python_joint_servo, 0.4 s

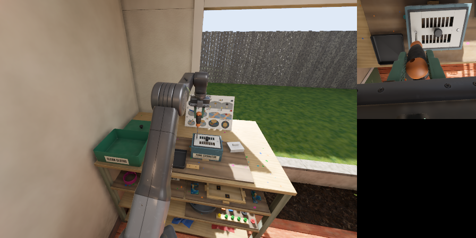R joints 39 50 36 -1 94 -7, 529 -470 1151, -2 0 -100, -54 -84 1, 33. Torso joints 512. Camera -86 -41 1577, 77 -37 -52, -43 -90 0
arm.servo_j([0.684, 0.879, 0.635, -0.012, 1.641, -0.120])
arm.gripper.move(0.033)
torso.move(0.512)

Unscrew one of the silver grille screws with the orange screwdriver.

arm.servo_j([0.695, 0.880, 0.630, 0.005, 1.650, 0.822])
arm.gripper.move(0.023)
